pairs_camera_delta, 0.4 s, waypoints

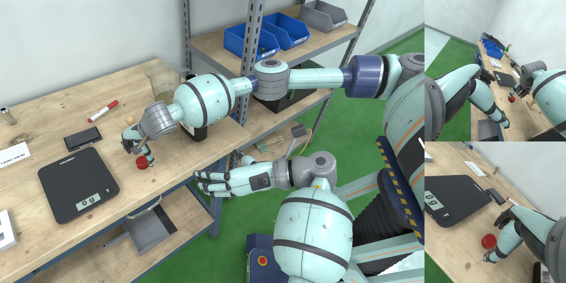R -214 42 758, -2 68 74, -80 -45 39, 71, tips 15 3 125, 21 89 125, 4 89 125, -12 91 122. L 14 52 592, -55 -19 81, 79 -44 43, 96, tips 15 10 124, 21 -103 125, 4 -104 125, -12 -105 122. Camera 642, 3 -68 -73

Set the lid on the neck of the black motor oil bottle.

R: position x=-1 y=+20 z=+25 rotation rx=+0.0 ry=+0.0 rz=+0.1 grip=-30 thumb thumb_x=+0 thumb_y=+16 thumb_z=+0 index index_x=+0 index_y=-18 index_z=+0 middle middle_x=+0 middle_y=-18 middle_z=+0 ring ring_x=+0 ring_y=-17 ring_z=+0 | L: position x=+0 y=+0 z=+0 thumb thumb_x=+0 thumb_y=+0 thumb_z=+1 middle middle_x=+0 middle_y=+0 middle_z=+0 ring ring_x=+0 ring_y=+0 ring_z=+0
